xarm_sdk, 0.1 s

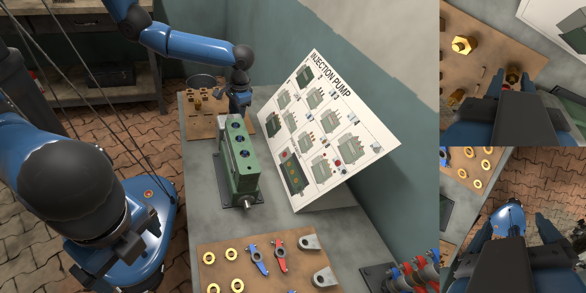R 332 -360 182, 0 0 -100, -50 -87 0, 94. L 509 177 42, 0 0 -100, 49 -87 0, 39. Base. Camera 476 -474 590, -2 67 -74, 100 7 3
right.set_servo_cartesian([332.4, -360.1, 181.7, -179.9, 0.1, -30.0])
right.set_gripper_position(850)
left.set_servo_cartesian([509.3, 176.8, 41.9, 180.0, -0.2, 29.4])
left.set_gripper_position(354)
base.move(0.0, 0.0, 0.0)

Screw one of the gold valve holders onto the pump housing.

right.set_servo_cartesian([332.5, -360.0, 181.9, -179.9, 0.1, -30.0])
left.set_servo_cartesian([509.5, 176.9, 41.9, 180.0, -0.2, 29.4])
left.set_gripper_position(173)
base.move(-0.1, 0.1, 0.0)
